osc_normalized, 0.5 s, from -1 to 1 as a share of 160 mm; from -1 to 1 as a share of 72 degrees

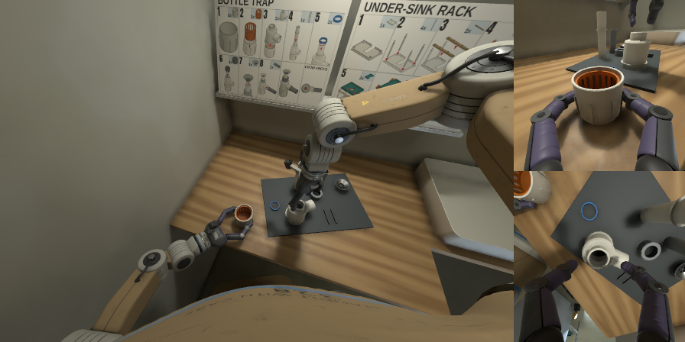R 362 -193 130, 0 0 -100, 61 -79 0, 66, tips 0 -42 146, 0 41 147. L 370 7 27, 50 -85 -17, -86 -51 0, 61, tips 0 38 146, 0 -39 146. Base. Camera 93 -10 637, 63 -8 -77, -12 -99 0

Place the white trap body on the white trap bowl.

[-0.005, 0.010, -0.180, 0.000, 0.000, 0.000, 0.35, 0.000, 0.079, -0.006, 0.000, -0.105, -0.012, 0.000, 0.000, 0.000, 0.000, 0.000, 0.000, 0.27, 0.000, 0.000, 0.000, 0.000, 0.000, 0.000, 0.000, 0.000, 0.000]
